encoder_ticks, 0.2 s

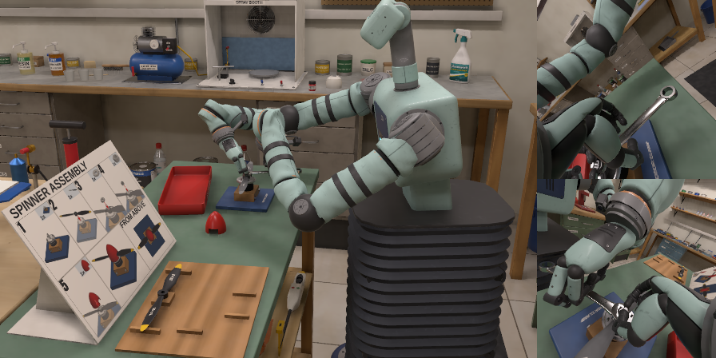R joints 72 31 -38 72 144 -121 3, 494 -64 87, -40 -5 -92, -15 99 1, 2, tips 17 29 88, 16 49 90, 5 38 53. L joints 61 16 -35 106 95 -109 27, 426 -77 83, 0 0 -100, -13 99 0, 15, tips 14 -20 90, 14 -59 92, 5 -37 62. Torso joints 199. Base. Camera 416 1499 683, 1 -93 -36, -100 -1 -1
2868,2404,1613,2866,3691,669,2077,2,17,29,88,16,49,90,5,38,53,2742,2225,1645,3256,3125,811,2357,15,14,-20,90,14,-59,92,5,-37,62,199,0,0,2048

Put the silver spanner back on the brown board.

2862,2399,1611,2859,3684,669,2071,0,16,34,88,16,46,89,5,38,53,2743,2224,1644,3257,3125,811,2359,10,15,-23,90,14,-54,92,5,-37,62,199,0,0,2048
